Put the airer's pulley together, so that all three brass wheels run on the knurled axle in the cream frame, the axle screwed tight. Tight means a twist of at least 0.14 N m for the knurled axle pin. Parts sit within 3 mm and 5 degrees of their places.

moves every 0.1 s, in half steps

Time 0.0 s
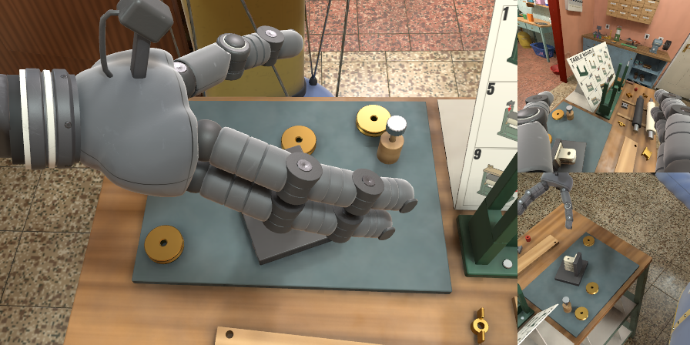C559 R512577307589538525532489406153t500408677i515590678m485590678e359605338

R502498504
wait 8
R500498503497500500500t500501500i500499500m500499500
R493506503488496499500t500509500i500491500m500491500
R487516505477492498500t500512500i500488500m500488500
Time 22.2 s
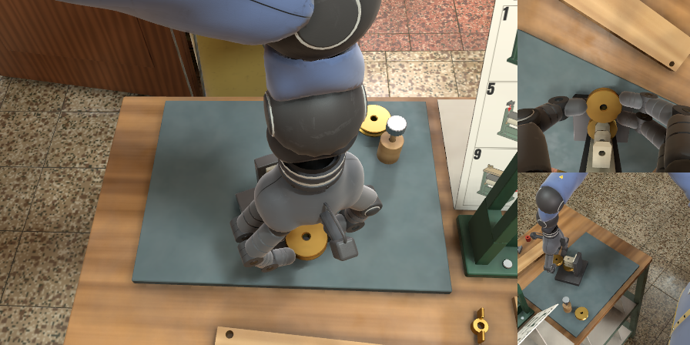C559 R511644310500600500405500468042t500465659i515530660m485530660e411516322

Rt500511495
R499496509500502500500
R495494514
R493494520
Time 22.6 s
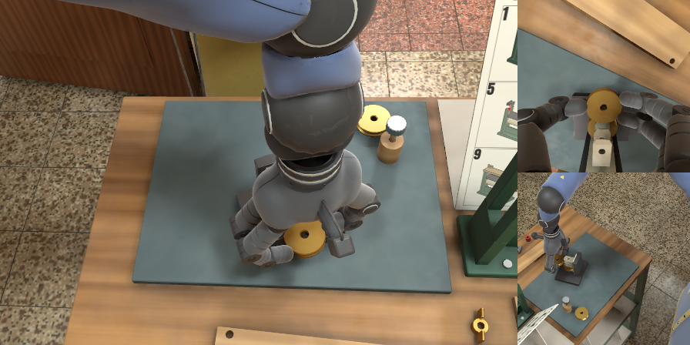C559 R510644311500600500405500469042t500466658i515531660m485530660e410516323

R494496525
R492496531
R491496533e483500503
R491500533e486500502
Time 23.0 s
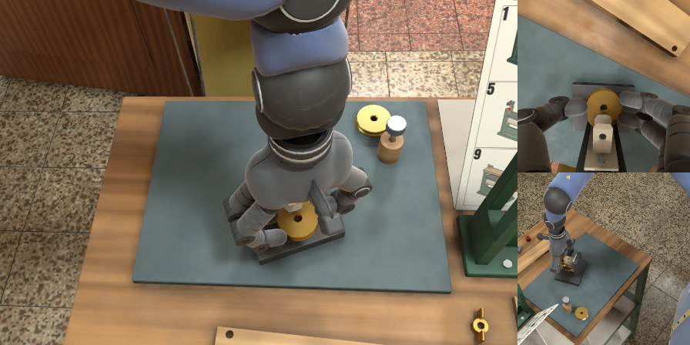C559 R508644317500600500405500469042t500466658i515531660m485530660e408516323

R492500531e489500502
R493498527e489502502
R495498521e487504501
R497500515e490504500
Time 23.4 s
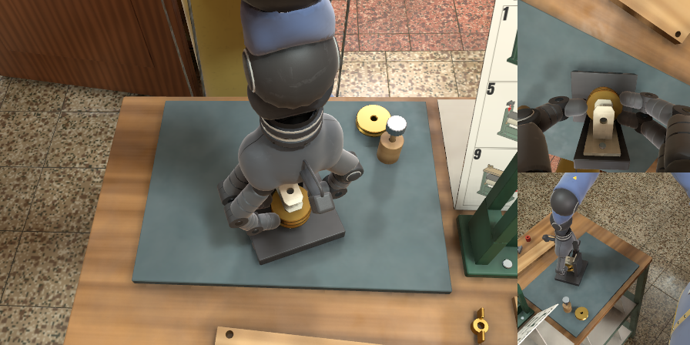C559 R507644322500600500405500469042t500466658i515531660m485530660e407515324

hold
hold
hold
Rt500505499i500495499m500496499
Rt500500501i500499500m500499500
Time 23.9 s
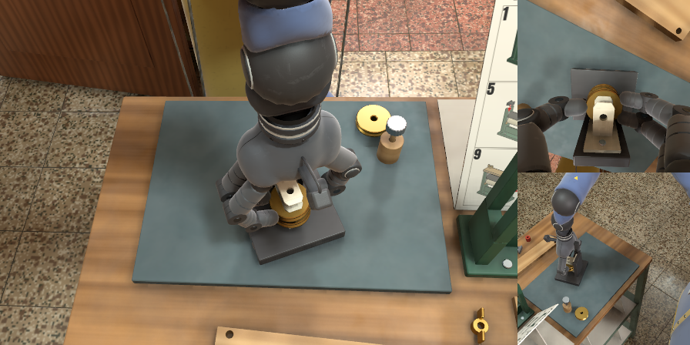C559 R506644323500600500405500469043t500466658i515531660m485530660e407515324

Rt500499500i500501500m500501500
Rt500498500i500503500m500503500
Rt500497501i500504501m500504500
Rt500496505i500506505m500506505
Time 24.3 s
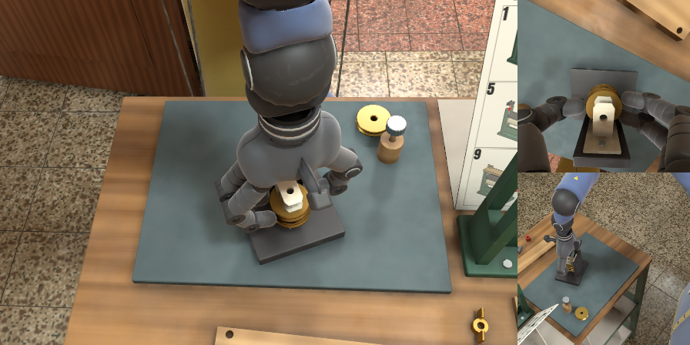C559 R506644323500600500405500469050t500462659i515534661m485534661e407515324

Rt500497505m500505505
Rt500500502
Ri500500501
hold
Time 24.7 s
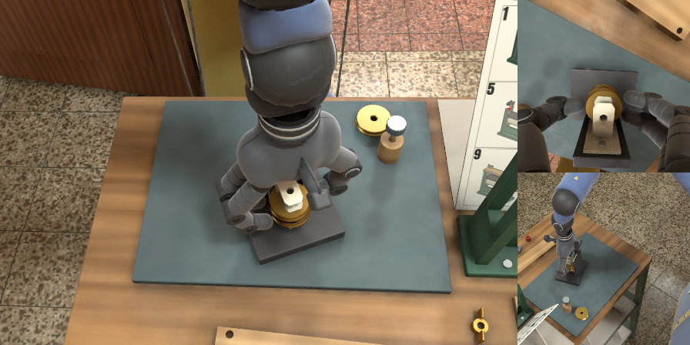C559 R506644323500600500405500469055t500461663i515538665m485538665e407515324

R502486501
R502468501t500499501
R512446501
R524424500
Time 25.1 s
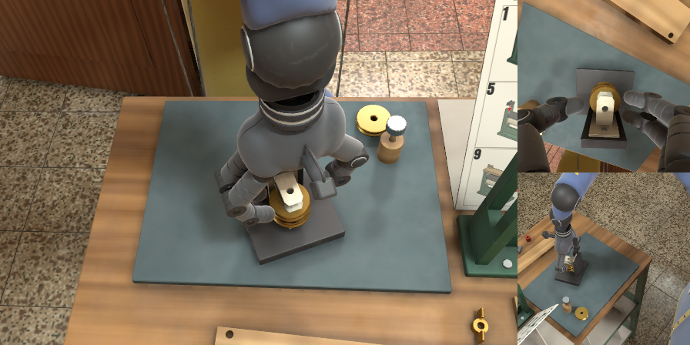C559 R508636322500600500405500469055t500461664i515538665m485538665e406512326

R543416509e524454517
R562424527500500500500e545454512
R574448551e558466505
R575478571498500499500e567482496
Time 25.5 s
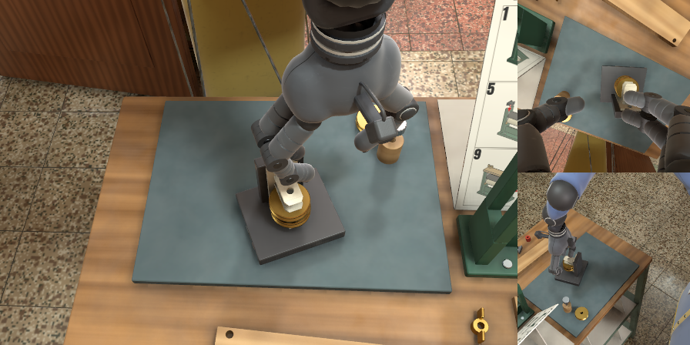C559 R521623329500600500405500469055t500460664i515538665m485538665e415502329

R564506580487500491500e546496494
R549522579469500475500e520502497
R536534580460500469500
R536544584466498471500
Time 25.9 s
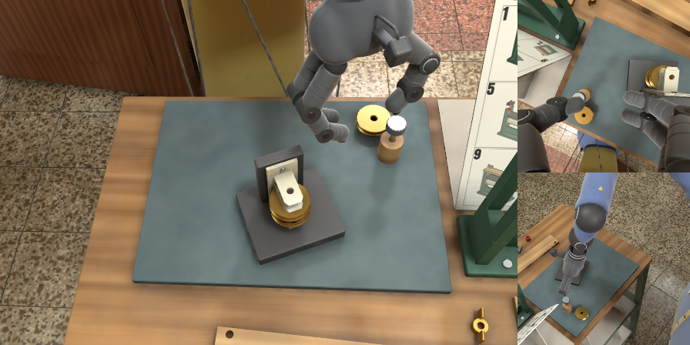C559 R531628346515596478406508468055t500460664i515538665m485538665e425501328

R536552577490498490500
R534556563520500514500
R530554548536500526500e566540476
R521548537536500526500
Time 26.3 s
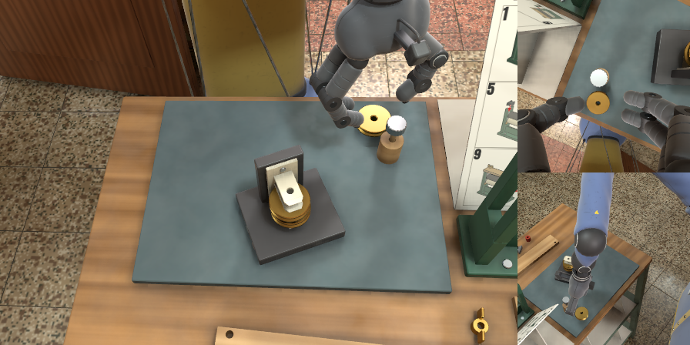C559 R538640358506599491405503469055t500460664i515538665m485538665e443506324

R512540528526500519500
R506534519513500509500
R503520510
R501508506
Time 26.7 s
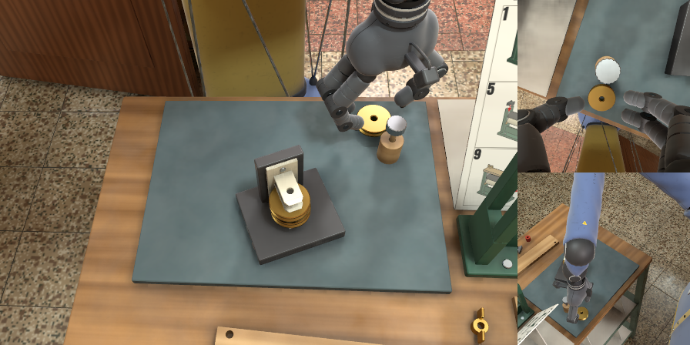C559 R538647361500600500405500469055t500460664i515538665m485538665e450512321

hold
hold
hold
R504504508
R507510515
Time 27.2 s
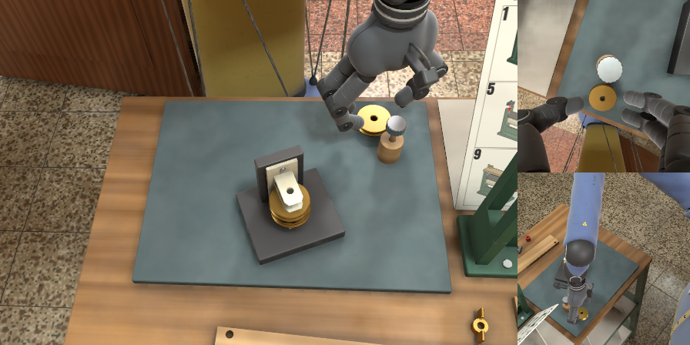C559 R539648362500600500405500469055t500460664i515538665m485538665e451513321

R506516512
R503518507
R500526503
R500530503
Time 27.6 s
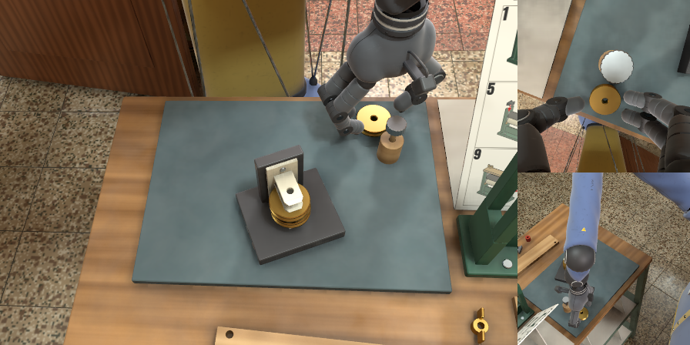C559 R539652363500600500405500469055t500460664i515538665m485538665e453517320

R500528503
R500518503500500500500e499512494
R500508503
hold
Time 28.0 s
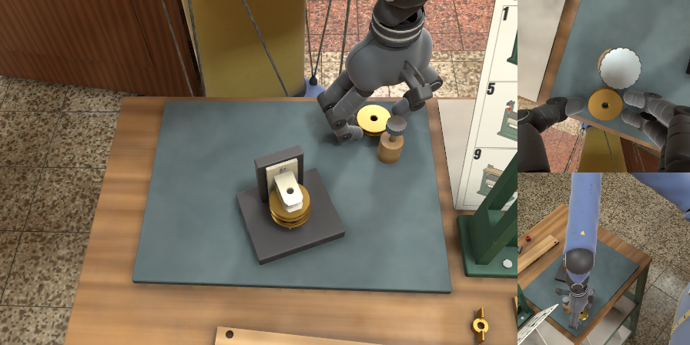C559 R539656363500600500405500469055t500461663i515538665m485538665e454519319

hold
R500508503t500505496i500495495m500495495
R500512503
Ri500495496m500495496
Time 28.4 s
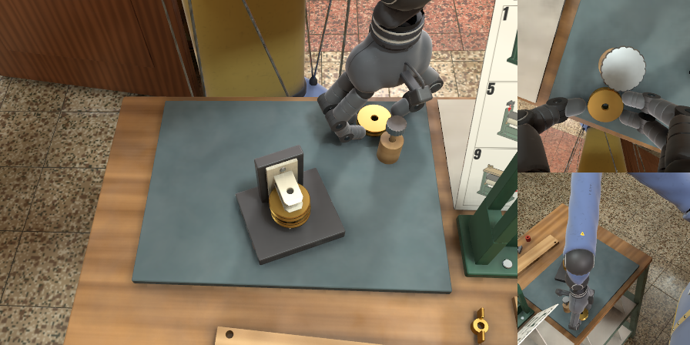C559 R539657363501600500405501469048t500464659i515534661m485534661e455520319

R499506502i500502501m500502501
Rt500502500
Rt500501501
Rt500501502i500497499m500497499
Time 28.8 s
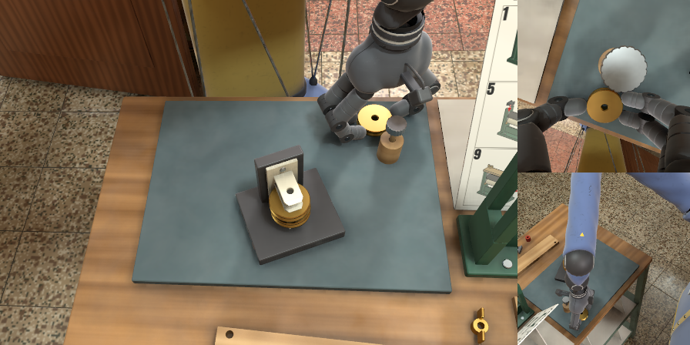C559 R539657363500600500405500469046t500465659i515533661m485533661e455520319

Rt500505500i500493497m500493497
Rt500509499i500491497m500491497
hold
Rt500510496i500493498m500493498
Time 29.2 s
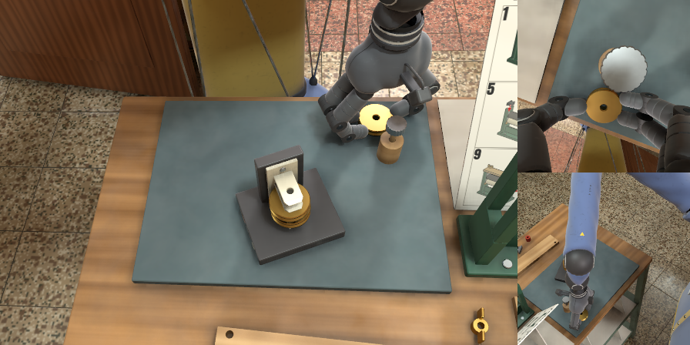C559 R539657363501600500405501469043t500465659i515531659m485530659e455520319

Ri500493498
hold
R499498502t500510496i500491498m500491498
R499484502
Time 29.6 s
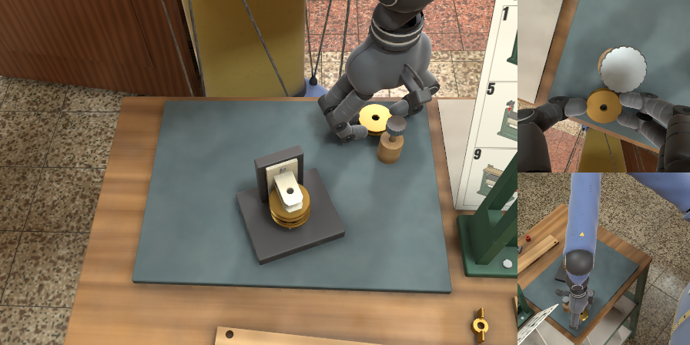C559 R539657363500600500405500469042t500466659i515530660m485530660e455520319

R497466500
R488440496
R477420491e443448518
R465412480e425444523
